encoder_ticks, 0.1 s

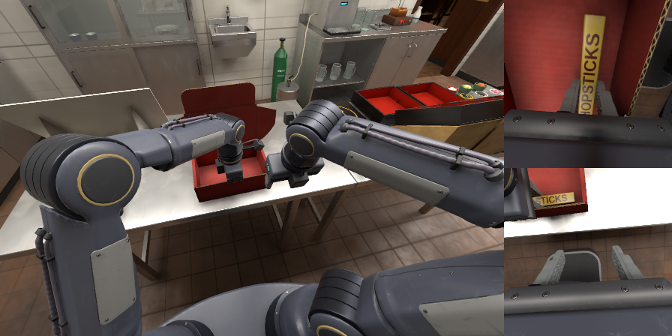R joints -40 -10 -8 116 -30 71 38, 338 -172 146, 31 0 -95, -1 -100 0, 70. L joints -38 46 -4 80 -14 67 -46, 462 -55 16, -1 0 -100, -100 -2 1, 23. Torso joints 386. Base. Camera 49 -20 548, 65 -16 -74, -23 -97 0
1588,1934,1952,3371,1711,2851,2484,70,1611,2569,2005,2953,1884,2816,1523,23,386,0,0,2048

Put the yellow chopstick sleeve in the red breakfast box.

1588,1934,1952,3371,1711,2851,2484,70,1611,2569,2005,2953,1884,2816,1523,38,386,0,0,2048
